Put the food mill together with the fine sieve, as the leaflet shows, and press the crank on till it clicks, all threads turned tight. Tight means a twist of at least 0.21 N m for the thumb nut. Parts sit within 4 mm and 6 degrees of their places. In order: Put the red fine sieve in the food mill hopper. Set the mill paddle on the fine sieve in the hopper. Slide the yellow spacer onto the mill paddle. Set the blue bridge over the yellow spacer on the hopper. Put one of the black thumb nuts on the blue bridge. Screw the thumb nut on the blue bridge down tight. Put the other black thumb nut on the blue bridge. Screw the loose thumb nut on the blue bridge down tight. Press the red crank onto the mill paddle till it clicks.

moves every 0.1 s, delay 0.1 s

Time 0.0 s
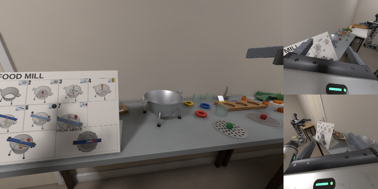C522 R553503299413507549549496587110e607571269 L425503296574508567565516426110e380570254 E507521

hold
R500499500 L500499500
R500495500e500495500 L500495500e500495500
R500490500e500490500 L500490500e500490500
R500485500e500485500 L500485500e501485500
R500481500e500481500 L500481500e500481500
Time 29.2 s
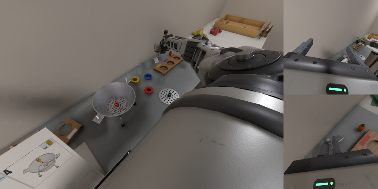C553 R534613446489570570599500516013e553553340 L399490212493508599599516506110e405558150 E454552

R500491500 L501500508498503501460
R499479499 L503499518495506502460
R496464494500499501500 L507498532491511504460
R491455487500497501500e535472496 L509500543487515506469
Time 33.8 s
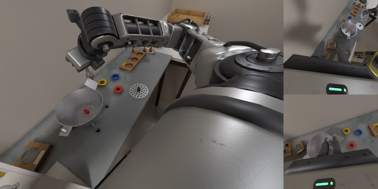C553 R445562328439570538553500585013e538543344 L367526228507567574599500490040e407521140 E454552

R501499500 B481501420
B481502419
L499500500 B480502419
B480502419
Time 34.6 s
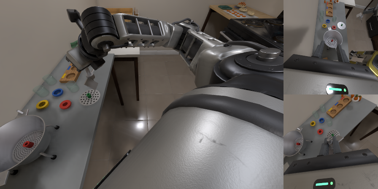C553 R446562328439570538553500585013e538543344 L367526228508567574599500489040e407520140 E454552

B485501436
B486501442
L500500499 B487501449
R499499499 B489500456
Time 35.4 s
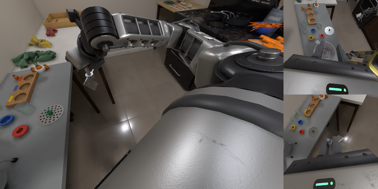C553 R445562328439570538553500585013e538543344 L367526228508567574599500489040e407521140 E454552

R499500499 L499500499 B497500497
B491500500
B480500500
B467500500
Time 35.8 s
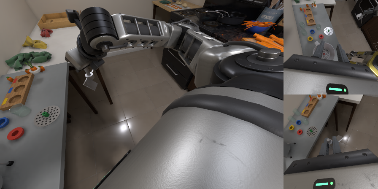C553 R445562327439570538553500585013e539543342 L367527227508567574599500490040e408522138 E454552

B456500500
B447500500
B441500499
B437500499
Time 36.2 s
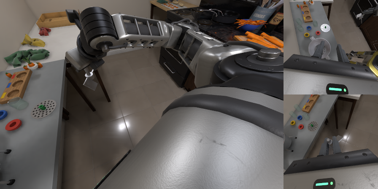C553 R445562327439570538553500585013e538543344 L367526227508567574599500490040e407522139 E454552

B436500500
R500499500 B437500500
B441500500
B447500500
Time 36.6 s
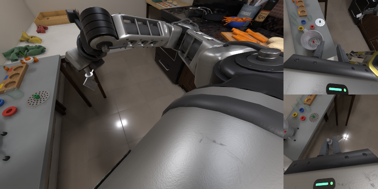C553 R445562328439570538553500585013e540543342 L367526227507567574599500490040e409522138 E454552

B455500500
B465500499
B476500499
B488500500
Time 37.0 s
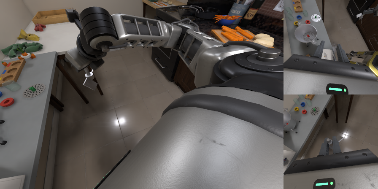C553 R445562328439569538553500585013e537543344 L367526227507567574599500490040e406522140 E454552

B499500504
B508500512
L499501501 B516501523
R499500500 B523501534
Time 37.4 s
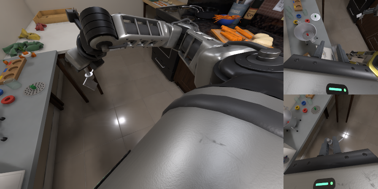C553 R445562328439570538553500585013e537543344 L367526227507567574599500490040e407522140 E454552

R499500500500499499500 L499501499 B530501545
R499500500 B535502554
B540502562
L499500499 B544503569
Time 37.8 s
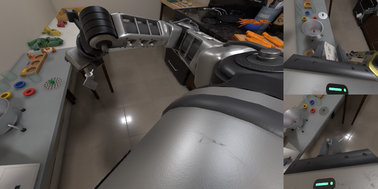C553 R445562328439570537552500585013e537543344 L367526227507567574599500490040e406522139 E454552

R499500499 B548503574
B550504576
B551504577
R500499500 B550504576
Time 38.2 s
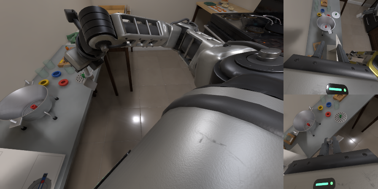C553 R445562327439570537552500585013e537543344 L367526227507567574599500490040e407522139 E454552

R500499500500500501500 B548503574
B545503570
L501500499 B541502564
B537502556
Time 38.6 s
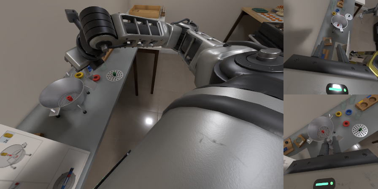C553 R445562327439570537552500585013e537543344 L367526227507567574599500490040e407522139 E454552

R501499499 B531502547
L501500500 B524501538
L501500500 B517500527
R502499500 B510500515
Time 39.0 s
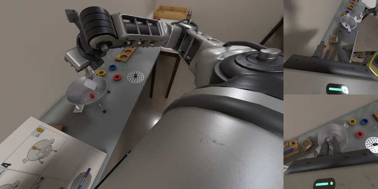C553 R445562327439570537552500585013e538543344 L367527227508567574599500490040e407523139 E454552

R503499501 L501499501
R502499500
hold
L500500500
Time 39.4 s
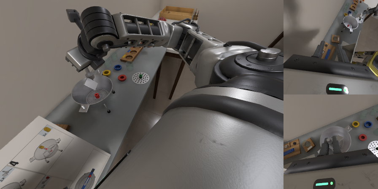C553 R445562328439570537552500585013e538543344 L367526227507567574599500490040e407522140 E454552

hold
hold
hold
R497506503
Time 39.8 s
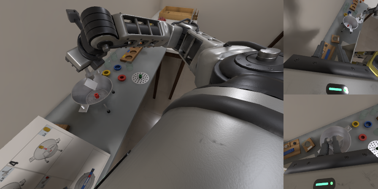C553 R445562328439570537552500585013e538543344 L367526227507567574599500490040e407522140 E454552

R493514506
R486525511
R481535515
R481538516
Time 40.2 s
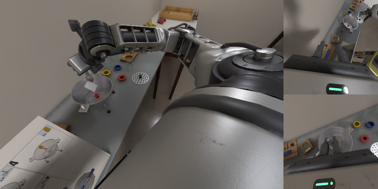C553 R441570331439570537552500585013e537546343 L367526227507567574599500490040e407522140 E454552

R485536514
R491531508500499500500
R496527503
R499519501
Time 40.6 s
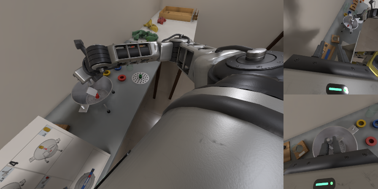C553 R435585336438570537551500586013e536553341 L367526227507567574599500490040e407522140 E454552

R500512500
R500508500
R500507500
hold
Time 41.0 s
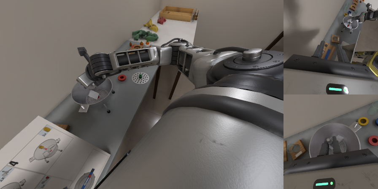C553 R435591336438570536551500586013e537556340 L367526227507567574599500490040e407522140 E454552

hold
hold
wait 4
R500505499e499499500
R500510498
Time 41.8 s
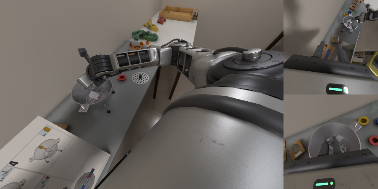C553 R435592336438570537551500586013e537556340 L367526227507567574599500490040e407522140 E454552

R500511498
R500510499
R500510499
R500510500
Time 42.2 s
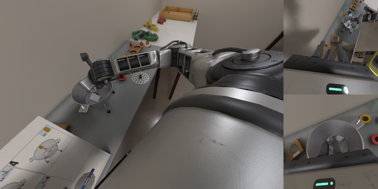C553 R435597336438570536551500586013e537559339 L367526227507567574599500490040e407522140 E454552

R500511500
R500510500
hold
R501501500
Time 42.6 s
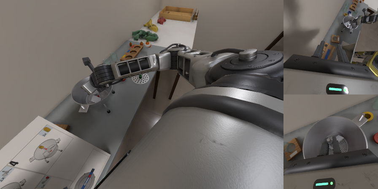C553 R435601336438570537551500586013e537560339 L367526227507567574599500490040e407522140 E454552

hold
hold
hold
Le502495499
Le505489497
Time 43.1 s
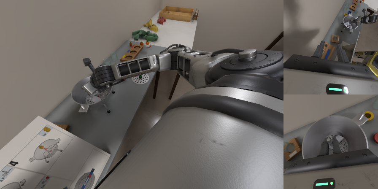C553 R435601336438570537551500586013e537560339 L367526228507567574599500490040e407521139 E454552

Le507484496
Le509479496
Le510476497
Le511473499
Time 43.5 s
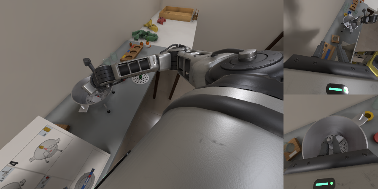C553 R435601336439570537551500586013e537560339 L367526228508567574599500490040e410515138 E454552

Le511472501
hold
hold
hold
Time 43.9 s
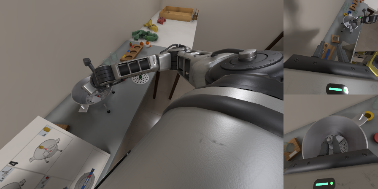C553 R435601336438570536551500586013e537560339 L367526228508567574599500490040e414505138 E454552

R500500500500500500527 L500499490500498501500e508500493
R500499500 L501497478500495502500e517499486
R503494498 L502496464501493502500e530494480
R506489496 L501497454501491503500e539491478
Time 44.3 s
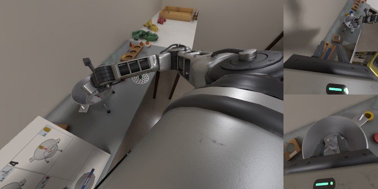C553 R435601336438570536551500586040e537560339 L367526221503567574600502494040e417505135 E454552

R512480496 L501502446500489503500e544493478
R518469498501501500500 L501510441500489502500e546498479
R526465508501503501500 L500521441501489501500e542504482
R533468523501505502500 L498532445501490500500e535508486
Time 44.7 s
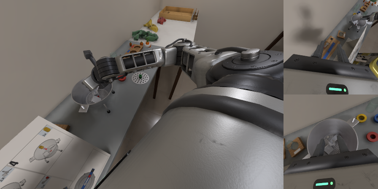C553 R441590335439569538552500585040e541556340 L367528197488565575599506511040e436503126 E454552

R537473535501507502500 L497543454501492499500
R539478540502507502500 L496553465501494498500
R539485542502507502500 L493560478500496498500
R539492543502507503500 L491563490500498498500e489512499
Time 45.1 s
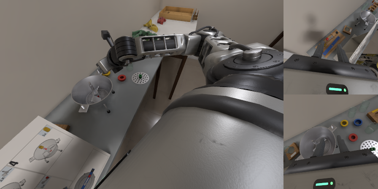C553 R458579350440566545560500580040e558547340 L366548179480564575597504522040e447508121 E454552

R540498543503508503500 L490564501500500497500e479512502
R541501543503508502500 L489563509499502497500
R540504543502508502500 L487561516499504498500
R540508543502508503500 L485560521499504499500
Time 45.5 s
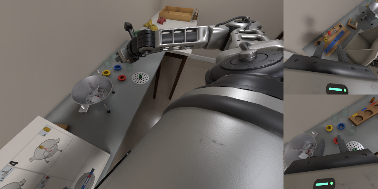C553 R475578369444562554569500572040e576538334 L361575181484564575598501520040e438515121 E454552

R538512540503507503500 L483557525498505499500
R535513536503506502500 L482555528498506499500
R526511527502505501500 L483550528498505500500
R516507517 L486544525498505501500
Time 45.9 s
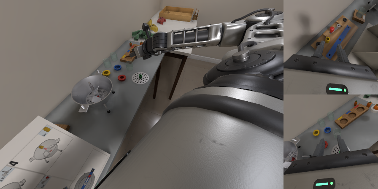C553 R492583387447558562576500564040e586532328 L353603194492566575599499511040e415528132 E454552

R509504509500502500500 L490533519
L495522513499501500500
L499512507
hold
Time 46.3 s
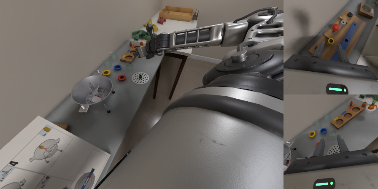C553 R494584389448558563578500563040e586531327 L351614200494567574600500508040e407533139 E454552

L500500500
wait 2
L500504504
L500509509
L500514512
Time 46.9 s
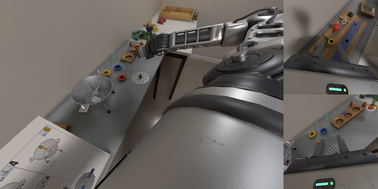C553 R494584389448558563578500563040e586531327 L350615201494567574600500508040e406533140 E454552

L500516513
L500516513
L500515511
L500513508
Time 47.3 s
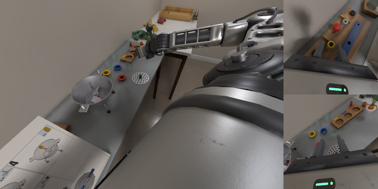C553 R494584389448558563578500563040e586531327 L351622207494567574600500508040e402537144 E454552

L499510506
L499505503
hold
hold
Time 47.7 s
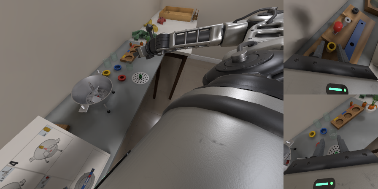C553 R494584389448558563578500563040e586531327 L350625209494567574600500508040e401538146 E454552

L500500500500500500473
hold
hold
hold
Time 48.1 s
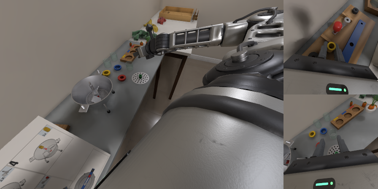C553 R494584389448558563578500563040e586531327 L350625209494567574600500508021e401538146 E454552

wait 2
L500491500
L501479501
L502465507500501500500
L504456516
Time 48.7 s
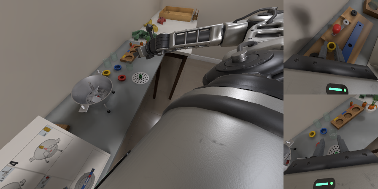C553 R494584389449558563578500563040e586531327 L351619210494567574600500508021e404535142 E454552

L508452528500502500500
L511452537500503500500
L512452541500504499500
L512452541500504499500
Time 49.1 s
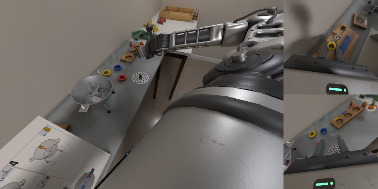C553 R494584389449558563578500563040e586531327 L354598223497567574600500504021e406531139 E454552

L513454542500503500500
L515456544501503500500
L517459546501504499500
L519462548500504499500
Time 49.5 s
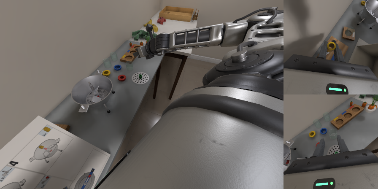C553 R494584389449558563578500563040e586531327 L360578241501567574600500499021e402531144 E454552

Re500500500 L523469551500504500500e481495527
L527475552500505500500e480493532
L530482552500505500500e481494535
L532490552500505500500e482496539
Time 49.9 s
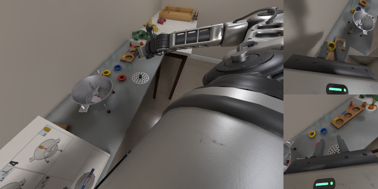C553 R494584389449558563578500563040e586531327 L369566261505567574600500493021e396530154 E454552

L534494553501505500500e484495541
L536496553501505500500e486494545
L537499552501505500500
L537502550500505500500
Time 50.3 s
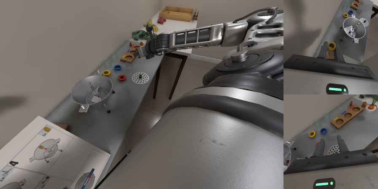C553 R494584389449558563578500563040e586531327 L384563284511567573599500485021e389527172 E454552

L539504549500505500500
L541505548500505500500
L543507546500505500500e503497550
L545508544500505500500e507496550
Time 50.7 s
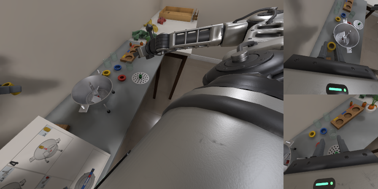C553 R494584389449558563578500563040e586531327 L404565308518567572597500476021e387526200 E454552

L547509542501505500500e511499551
L548510540501505500500e514501548
L548511538500505500500
L545512535500504500500
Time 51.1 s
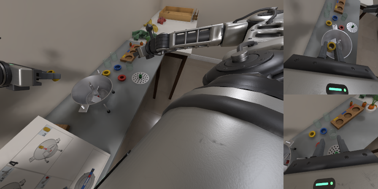C553 R494584389449558563578500563040e586531327 L422568325523567571595500469021e391526216 E454552

L534519525501503500500
L521525515501502500500
L508525506
L502518502
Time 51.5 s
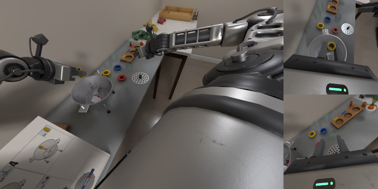C553 R494584389449558563578500563040e586531327 L438578336527567570593500464021e398531231 E454552

L500510500
hold
hold
hold
